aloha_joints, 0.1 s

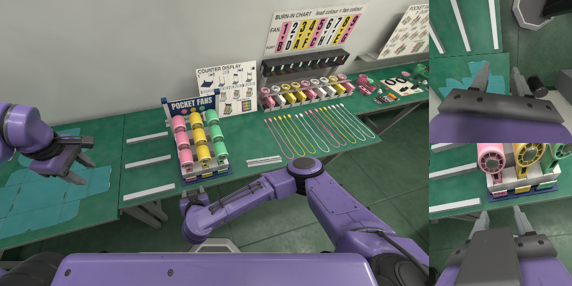R joints 61 9 70 117 -27 113 -115, 342 84 121, 68 19 -71, 26 -96 0, 56. L joints 128 103 67 135 45 134 -106, 330 380 324, 0 0 -100, -100 0 0, 46. Torso joints 835. Base. Head 0 54. Camera 123 0 761, 58 0 -81, 0 -100 0
[2.237, 1.798, 1.173, 2.349, 0.777, 2.347, -1.852, 0.48, 1.073, 0.156, 1.226, 2.046, -0.478, 1.971, -2.012, 0.59, 0.835, 0.000, 0.000, 0.000, 0.000, 0.949]

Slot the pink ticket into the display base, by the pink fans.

[2.237, 1.798, 1.170, 2.349, 0.777, 2.343, -1.850, 0.48, 1.114, 0.132, 1.207, 2.116, -0.499, 2.086, -2.027, 0.59, 0.836, 0.000, 0.000, 0.000, 0.000, 0.948]
